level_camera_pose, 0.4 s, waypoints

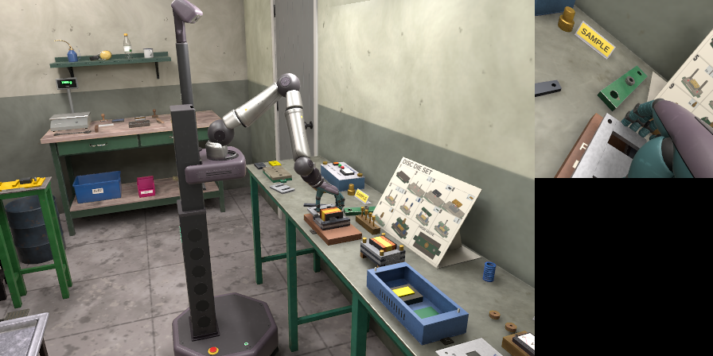R 230 710 1630, 1 100 3, 96 -2 29, 74, tips 15 2 125, 21 91 125, 4 92 125, -13 91 121, -27 86 110. Base. Camera 1625, -1 33 94, 100 4 0
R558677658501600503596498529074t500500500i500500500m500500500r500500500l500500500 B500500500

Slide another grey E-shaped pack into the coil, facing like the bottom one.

R558678656499600505595499530059t500534496i500482500m500490499r501494500l499502499
